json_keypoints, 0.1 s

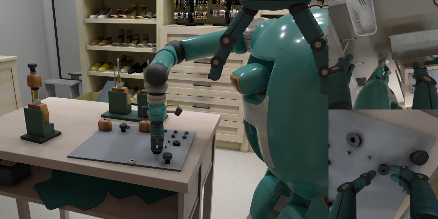R 411 -104 39, 1 0 -100, 5 100 0, 33, tips 0 -26 145, 12 24 147, -12 25 146. L 301 437 381, -1 0 -100, 82 -58 -1, 126, tips 0 75 145, 12 -74 147, -12 -74 147. Base. Camera 485 837 466, -10 -95 -31, -99 10 0
{"right": {"points": [410.8, -103.5, 158.6, 410.2, -130.2, 38.6, 412.6, -77.2, 38.5], "thumb": [0.0, -25.6, 145.5], "index": [11.5, 24.4, 146.5], "middle": [-11.5, 24.7, 146.2]}, "left": {"points": [301.4, 436.5, 500.6, 360.4, 394.9, 380.1, 241.0, 479.1, 381.1], "thumb": [0.0, 75.1, 145.4], "index": [11.5, -74.0, 146.6], "middle": [-11.5, -74.0, 146.6]}, "base": [0.0, 0.0, 0.000]}

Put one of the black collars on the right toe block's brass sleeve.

{"right": {"points": [410.8, -103.7, 146.6, 410.2, -130.3, 26.6, 412.6, -77.1, 26.6], "thumb": [0.0, -25.5, 145.2], "index": [11.5, 25.2, 146.1], "middle": [-11.5, 24.9, 146.4]}, "left": {"points": [301.3, 436.5, 500.7, 360.3, 394.8, 380.2, 240.9, 479.1, 381.2]}, "base": [0.2, 0.1, 0.000]}
